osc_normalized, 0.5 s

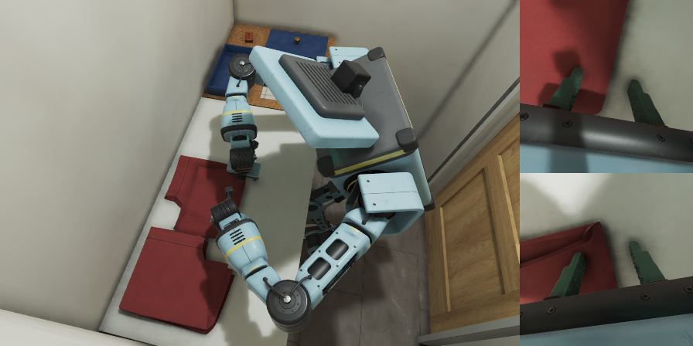R 410 -29 21, -4 -27 -96, -97 26 -4, 60. L 461 163 21, -3 -24 -97, -96 26 -4, 61. Base. Camera 394 599 1059, -3 -52 -85, -100 5 0

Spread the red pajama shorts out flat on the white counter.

[-0.062, 0.016, 0.000, 0.000, 0.000, 0.000, -0.09, -0.064, 0.017, 0.002, 0.004, -0.001, 0.001, -0.12, 0.000, 0.000, 0.000]
